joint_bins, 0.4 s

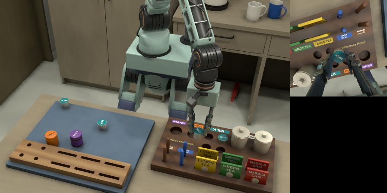R joints -31 28 4 102 -2 50 36, 435 272 113, -1 0 -100, -1 -100 0, 34. Torso joints 338. Base. Camera 1372 365 965, -76 -23 -61, -29 96 0

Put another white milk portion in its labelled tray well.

102 153 123 99 130 132 177 53 128 128 128 128
